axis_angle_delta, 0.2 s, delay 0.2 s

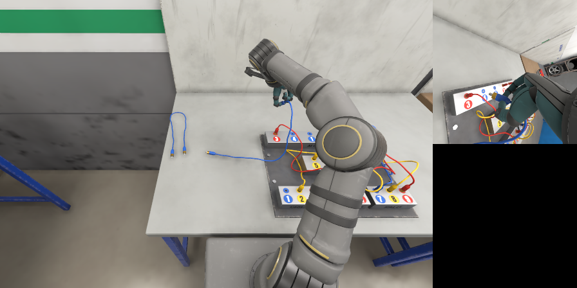R 554 -69 217, -19 -9 -98, 49 -87 -2, 3, tips 14 27 90, 15 47 91, 6 38 53. Base. Head 0 50. Camera 17 159 651, 64 0 -77, 0 -100 0

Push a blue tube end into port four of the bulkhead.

position: 1.9 -8.7 -3.4; rotation: -0.51 0.78 0.35 31.0; gripper: 0.0; thumb: 0.2 1.2 -0.6; index: 0.3 -1.1 -0.7; middle: 0.0 0.0 0.0
base: 0.0 0.0 0.0
